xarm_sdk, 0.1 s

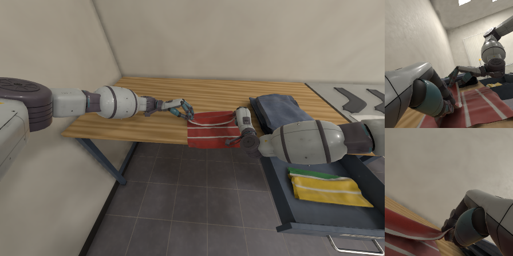R 832 -195 854, 82 1 -57, 57 0 82, 0, tips 18 53 153, 32 63 155, 7 62 153. L 793 71 850, -17 -73 -66, -26 68 -68, 0, tips 18 -52 154, 29 -63 155, 5 -65 156. Base. Head 5 45. Camera 235 7 1328, 70 6 -71, 9 -100 0
right.set_servo_cartesian([832.4, -195.0, 854.3, 124.8, 0.0, 90.4])
right.set_gripper_position(0)
right.move_thumb(18.4, 52.8, 152.8)
right.move_index(31.5, 62.7, 155.0)
right.move_middle(6.6, 62.0, 153.1)
left.set_servo_cartesian([793.1, 70.9, 849.5, -134.1, -17.7, -176.4])
left.set_gripper_position(0)
left.move_thumb(17.9, -52.2, 153.8)
left.move_index(29.2, -63.1, 154.9)
left.move_middle(5.0, -65.0, 155.7)
base.move(0.0, 0.0, 0.0)
head.move(5.0, 45.0)

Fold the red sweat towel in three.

right.set_servo_cartesian([832.4, -195.0, 852.3, 124.8, 0.0, 90.4])
right.move_thumb(24.9, 82.6, 140.3)
right.move_index(28.1, 41.0, 145.4)
right.move_middle(6.9, 55.1, 149.7)
left.set_servo_cartesian([792.2, 70.7, 847.6, -133.6, -17.2, -176.6])
left.move_thumb(24.8, -84.4, 140.3)
left.move_index(28.6, -42.7, 145.8)
left.move_middle(6.5, -53.9, 149.7)
